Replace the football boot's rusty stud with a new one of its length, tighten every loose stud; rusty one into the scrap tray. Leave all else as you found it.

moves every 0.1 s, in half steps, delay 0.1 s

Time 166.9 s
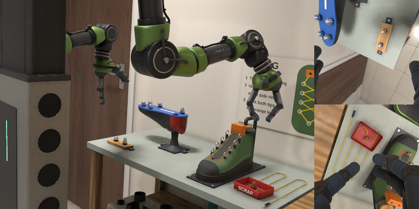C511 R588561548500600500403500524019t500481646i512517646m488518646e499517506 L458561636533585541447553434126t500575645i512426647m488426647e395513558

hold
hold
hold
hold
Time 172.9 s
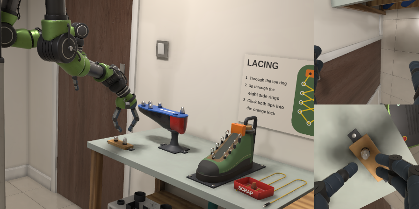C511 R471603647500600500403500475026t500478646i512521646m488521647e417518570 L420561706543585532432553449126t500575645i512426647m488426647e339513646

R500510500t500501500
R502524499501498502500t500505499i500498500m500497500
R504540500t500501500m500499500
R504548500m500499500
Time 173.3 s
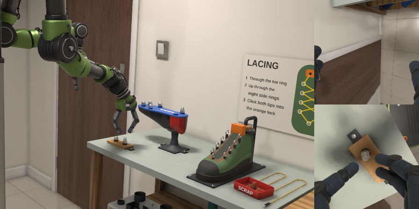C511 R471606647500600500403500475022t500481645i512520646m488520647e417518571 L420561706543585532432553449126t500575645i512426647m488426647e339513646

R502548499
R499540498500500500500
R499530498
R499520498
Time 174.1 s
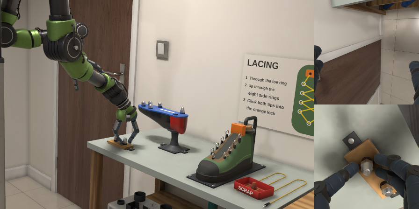C511 R472616647499600500403500474023t500479646i512519646m488520647e420517576 L420561706543585532432553449126t500575645i512426647m488426647e339513646

hold
R499500498499500498500t500505500i500497500m500496500
R500502500i500496500m500495500
R500504500t500506500i500496500m500495500
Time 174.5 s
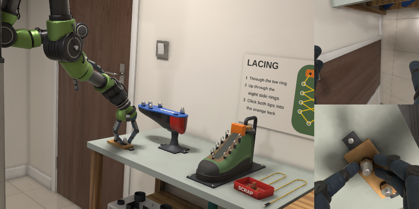C511 R472617647500600500403500474019t500482646i512518646m488518647e420517576 L420561706543585532432553449126t500575645i512426647m488426647e339513646

Ri500496500m500495500
Ri500500501m500499500
R498500497500502500500t500504498i500498499m500498499
Rt500508497i500495498m500496498
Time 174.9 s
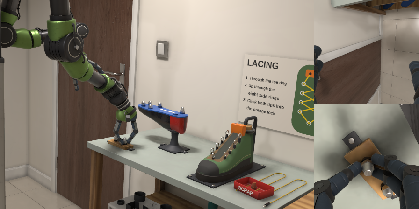C511 R472617647500600500403500474012t500485646i512516647m488514647e421517577 L420561706543585532432553449126t500575645i512426647m488426647e339513646

Rt500507497
hold
Rt500507497i500495498m500495498
Rt500508497
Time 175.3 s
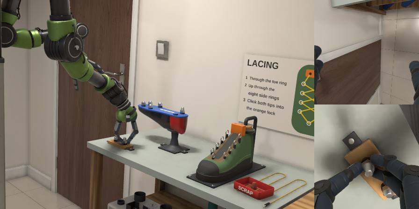C511 R472617647500600500403500475009t500487645i512514646m488513646e421517577 L420561706543585532432553449126t500575645i512426647m488426647e339513646

Rt500509496i500494498m500494498
hold
R499498498
R499494498
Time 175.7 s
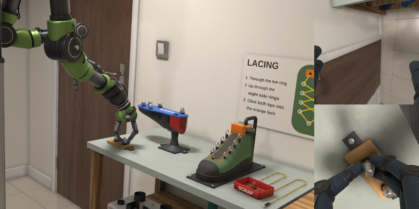C511 R472617647500600500403500475008t500488644i512514646m488512646e421517577 L420561706543585532432553449126t500575645i512426647m488426647e339513646

R499488498
R497480499t500506497i500496498m500495498
R497472499t500504499i500497499m500496499
R499456498
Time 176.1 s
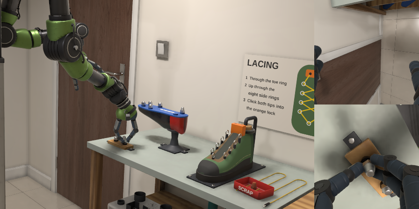C511 R472615647500600500403500475008t500488644i512514646m488513646e420517576 L420561706543585532432553449126t500575645i512426647m488426647e339513646

R500442500
R503422498t500505498i500496499
R509404499
R513382499500494500500
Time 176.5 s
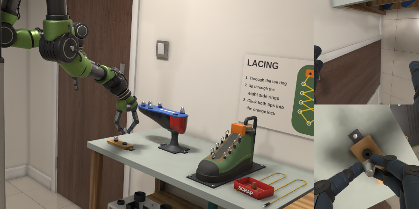C511 R472604647500600500403500475009t500488645i512514646m488513646e418517572 L420561706543585532432553449126t500575645i512426647m488426647e339513646

R518366498500486500500t500506498i500495498m500494498
R528360499500484500500t500507497i500494498m500493497
R544364499498484501500t500508497i500493498m500492497
R576390497
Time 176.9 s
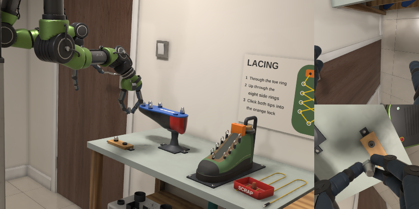C511 R476580647500600500405500468008t500488644i512514646m488512646e415518567 L420561706543585532432553449126t500575645i512426647m488426647e339513646

R608422496m500493497
R632458496500500500500t500507498i500495498m500494498
R643482496t500505498i500496498m500495498
R645494495499504498500
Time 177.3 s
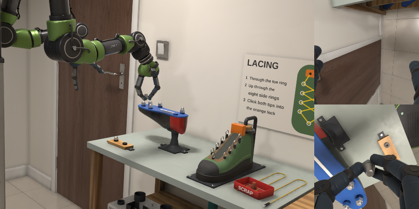C511 R496567647499600500406499465008t500488645i512514646m488512646e421517574 L420561706543585532432553449126t500575645i512426647m488426647e339513646

R640500493501506497500t500506498i500495498
R614512495501508497500t500508497i500494498m500494497
R587526496501508497500m500493497
R550538497
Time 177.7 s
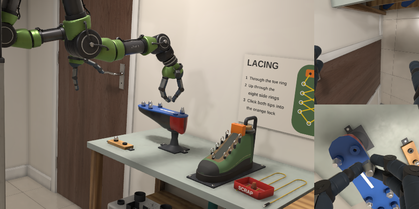C511 R519569646500600500405500469008t500488645i512514646m488512646e435514584 L420561706543585532432553449126t500575645i512426647m488426647e339513646

R521542499t500508497i500493498
R503530498
Rt500505499i500496499m500496499
hold
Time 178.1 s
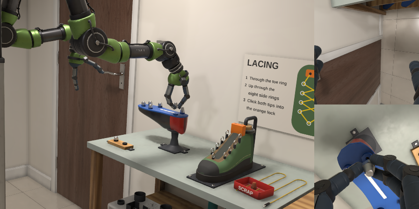C511 R524575646500600500405500470008t500488645i512513646m488512646e440512586 L420561706543585532432553449126t500575645i512426647m488426647e339513646

R497500499t500505498
Rm500495498
hold
R499502498
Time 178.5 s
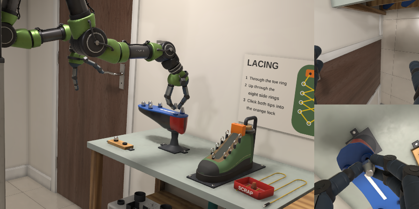C511 R524575646501600500405500470008t500488645i512514646m488513646e440512586 L420561706543585532432553449126t500575645i512426647m488426647e339513646

R499506498501502502500
R502510499
R502510499
R502510499
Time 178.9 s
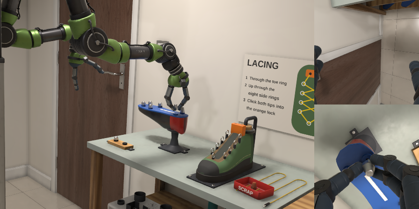C511 R524577646500600500404500471008t500487645i512514646m488513646e440512587 L420561706543585532432553449126t500575645i512426647m488426647e339513646

R499510498
R497510499
R497510499
R497508499
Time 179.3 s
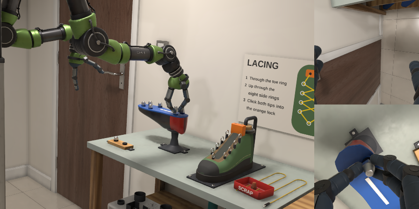C511 R524579646500600500404500471008t500487645i512514646m488513646e441512587 L420561706543585532432553449126t500575645i512426647m488426647e339513646

R499508498
R499506498
hold
R499498498t500507497i500495498m500494498
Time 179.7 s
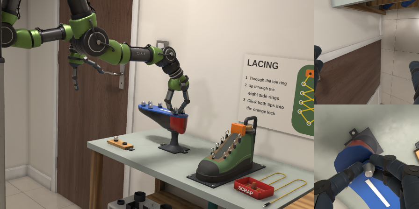C511 R524580646500600500404500471008t500487645i512513646m488512646e441511587 L420561706543585532432553449126t500575645i512426647m488426647e339513646

hold
hold
hold
Rt500507498
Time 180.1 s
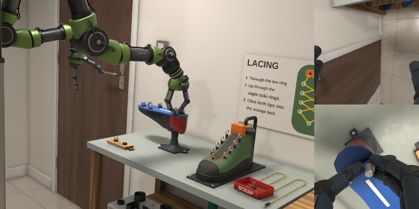C511 R524580646500600500404500471008t500488645i512513646m488512646e441511587 L420561706543585532432553449126t500575645i512426647m488426647e339513646

hold
R497498499500502500500t500506498
R499498498500512500500
R499498498500526500500
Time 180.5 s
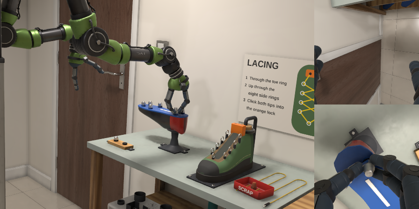C511 R524580646500600500404500472008t500487645i512513646m488512646e441511587 L420561706543585532432553449126t500575645i512426647m488426647e339513646

R498498497500546500500i500496499
R498498497500570500500
R498500497500598500500
R497500495499620498500
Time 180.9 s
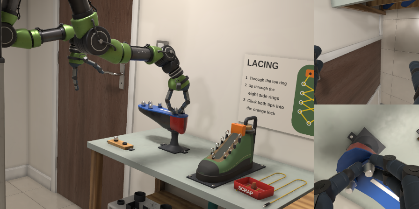C511 R524580645499600500400499504008t500487645i512513646m488512646e442511589 L420561706543585532432553449126t500575645i512426647m488426647e339513646

R497498495499632498500t500508497
R497498495497636499500i500495498
R497498495500636500500
R495498496501630502500t500507498i500496499m500495499
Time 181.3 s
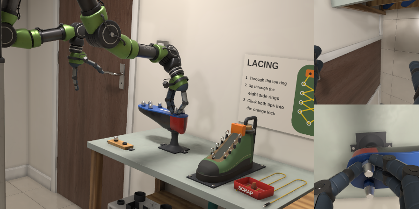C511 R524580645500600501433499575008t500487645i512513646m488512646e450505599 L420561706543585532432553449126t500575645i512426647m488426647e339513646

R495498496501608502500t500508497m500494498
R495496496501578502500t500507497m500495498
R496494498501544502500t500506498
R496492498
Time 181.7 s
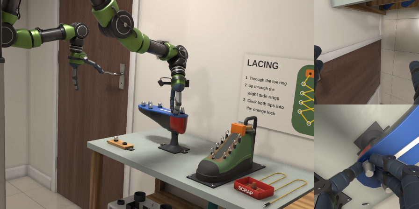C511 R524580645500600502490498599008t500488645i512513646m488512646e460495607 L420561706543585532432553449126t500575645i512426647m488426647e339513646

Rt500506498m500494498
Rt500508497i500494498m500493498
Rm500492497
hold
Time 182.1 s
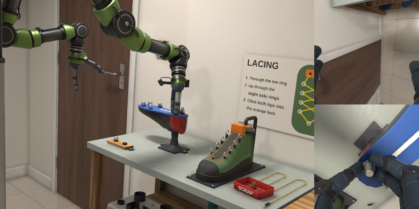C511 R524580645499600502494498600008t500488645i512513646m488513646e461494607 L420561706543585532432553449126t500575645i512426647m488426647e339513646

Rt500507497m500493497
Rt500505498i500496498m500495498
R498494501500498500500t500501500i500499500m500499500
R497492502500492500500t500499500i500501500m500501500
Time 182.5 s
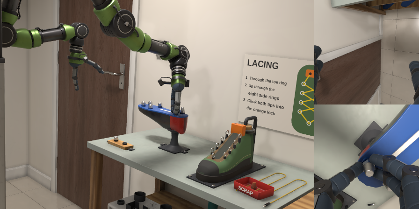C511 R524580645499600502494498600008t500488645i512513646m488513646e461494607 L420561706543585532432553449126t500575645i512426647m488426647e339513646

R497490502500484500500t500498500i500502500m500502500
R498490501499466498500t500497500i500504500m500504500
R498490501499428498500t500495500i500506500m500505500
R500492500499392498500t500494499i500504500m500505499
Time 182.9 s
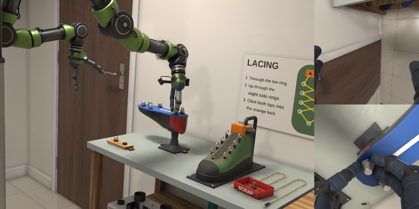C511 R524578645499600501481498598015t500484646i512516646m488516647e460495607 L420561706543585532432553449126t500575645i512426647m488426647e339513646

R499494498499370498500t500496500m500503500
R499496498499364498500m500501500
R499498498501364497500
R499498498501364497500
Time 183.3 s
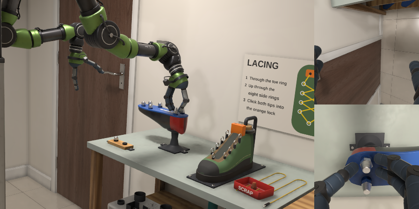C511 R524578646498600500417499556023t500479646i512519646m488520647e449505598 L420561706543585532432553449126t500575645i512426647m488426647e339513646

R501498497501368497500
R501498497501380497500
R502498499502418496500
hold
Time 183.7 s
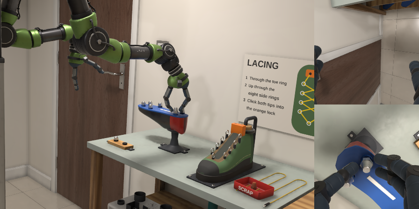C511 R524578645499600499402499481023t500479646i512519646m488520647e441511588 L420561706543585532432553449126t500575645i512426647m488426647e339513646

R499498498502488499500
hold
hold
R499500498500502500500t500505500i500496500m500496500
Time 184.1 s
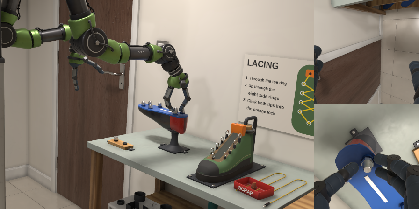C511 R524578646500600500404500471023t500479646i512519646m488520647e440512586 L420561706543585532432553449126t500575645i512426647m488426647e339513646

R499500498500504500500t500506500i500495500m500495500
R499500498500506500500t500506500m500495500
R497500499500508500500t500506500i500495500m500495500
R497498499500516500500i500495500m500495500
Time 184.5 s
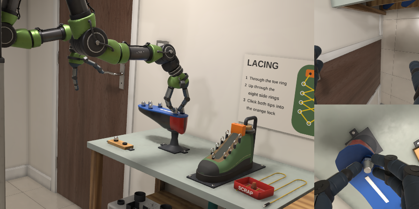C511 R524578646500600500404500473013t500485646i512515646m488515647e440512586 L420561706543585532432553449126t500575645i512426647m488426647e339513646

R497498499500528500500t500502499i500499500m500499500
R498500497500550500500t500505498i500498499m500498499
R498500497498574501500t500506497
R498500497498600501500t500508497i500497499m500497499
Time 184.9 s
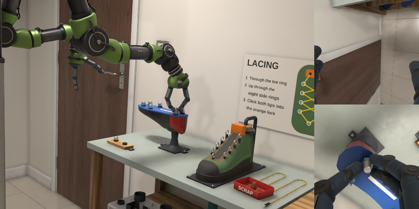C511 R524578645500600500400500494009t500486646i512513646m488512646e441511588 L420561706543585532432553449126t500575645i512426647m488426647e339513646

R496500498498618501500
R496500498500630500500i500497499
R495500496500634500500t500506498
R495500496500634500500
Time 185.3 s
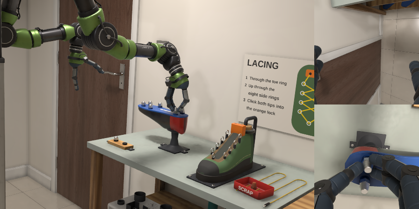C511 R524578645500600501422499562007t500487645i512512646m488511646e447507596 L420561706543585532432553449126t500575645i512426647m488426647e339513646

R494500499499634503500
R494498499502634503500
R494498499505634504500
R494500499506634501500
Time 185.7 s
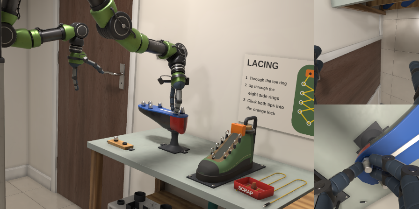C511 R524578645501600502493498600007t500487645i512512646m488511646e459497606 L420561706543585532432553449126t500575645i512426647m488426647e339513646

R494500499506636501500
R494500501504636500500
R494500501503636501500
R497500502501634502500
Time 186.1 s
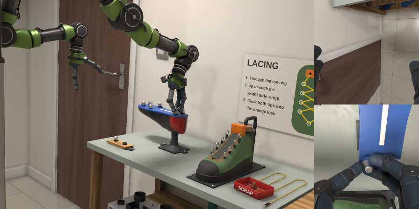C511 R523578645504600503569495572007t500487645i512512646m488511646e469488608 L420561706543585532432553449126t500575645i512426647m488426647e339513646

R498500504502634503500
R499500503503634505500
R499500503503636505500
R501500502503636505500
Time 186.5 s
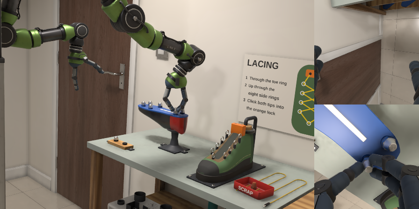C511 R523578645504600499600496499007t500488645i512512646m488511646e471490603 L420561706543585532432553449126t500575645i512426647m488426647e339513646

R501500502505636504500
R501500502507636503500
R500500500506636501500
R500500500504636500500
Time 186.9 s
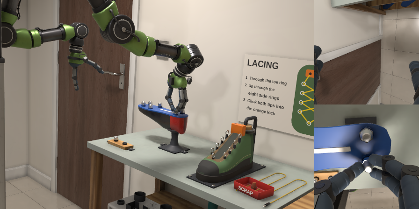C511 R523578646500600498566498425007t500488645i512512646m488511646e463500593 L420561706543585532432553449126t500575645i512426647m488426647e339513646

R502500499503636498500
R501500497503636498500
R501500497503630498500
R501500497503612498500
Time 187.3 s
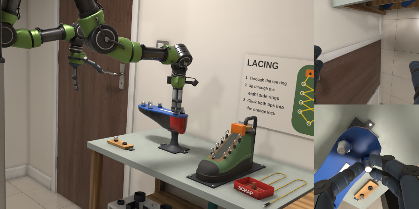C511 R524578646499600499489499401006t500488645i512511646m488511646e450509586 L420561706543585532432553449126t500575645i512426647m488426647e339513646

R501500497502586496500
R499500498501552497500
hold
hold
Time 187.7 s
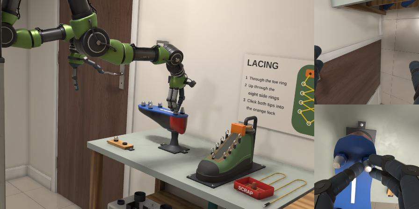C511 R524578646499600500443500417006t500488645i512511646m488511646e443512584 L420561706543585532432553449126t500575645i512426647m488426647e339513646

hold
hold
R498500497500498500500t500502499i500499499
R498500497500496500500t500499500i500499500m500499500
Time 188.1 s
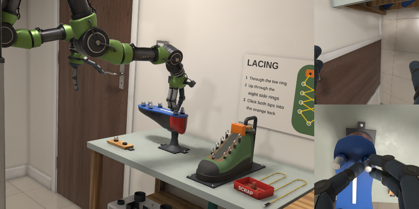C511 R524578646500600500443500418006t500488645i512511646m488511646e442512584 L420561706543585532432553449126t500575645i512426647m488426647e339513646

R498500497500488500500t500498500i500502500m500502500
R498500497500474500500t500498500i500503500m500504500
R498500497500438500500t500497500i500505500m500505500
R497498499500404500500t500494500i500506500m500506500
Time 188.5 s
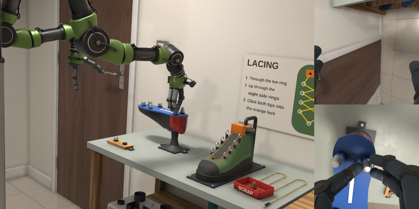C511 R524578646500600500452500412011t500485645i512513646m488513646e443512584 L420561706543585532432553449126t500575645i512426647m488426647e339513646

R500496500502378499500t500494500m500505501
R498496501503368501500i500503501m500504501
R500496500503364501500t500499500
R498496501500362500500m500502500
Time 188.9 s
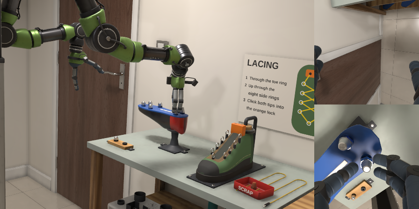C511 R523578645500600499523499403022t500479645i512519646m488518646e451508586 L420561706543585532432553449126t500575645i512426647m488426647e339513646

R498496501499362498500
R497496499499362498500
R496498498498364497500
R496498498498364497500
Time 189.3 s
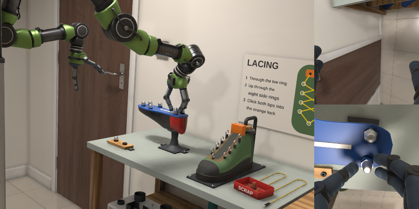C511 R523578645502600499589498454023t500479645i512519647m488519646e465498595 L420561706543585532432553449126t500575645i512426647m488426647e339513646

R496498498500364496500
R496496498500364496500
R496498498501364497500
R496498498500364500500
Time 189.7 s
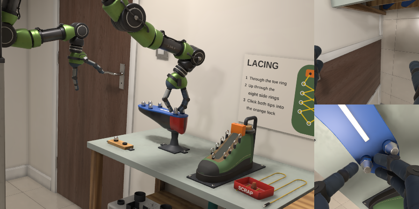C511 R523578645505600502593495536023t500479645i512519647m488520646e471489604 L420561706543585532432553449126t500575645i512426647m488426647e339513646

R499496498498362501500
R498496497497362502500
R499496498494364501500
R499496498493364500500
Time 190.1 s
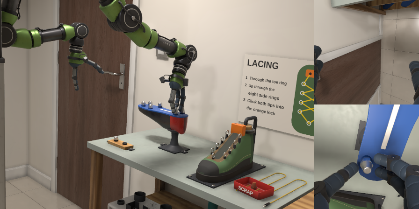C511 R524578645501600505535495594023t500479645i512519647m488520646e468489608 L420561706543585532432553449126t500575645i512426647m488426647e339513646

R499498498493364497500
R498498497496362498500
R498498497496364498500
R498498497498364497500
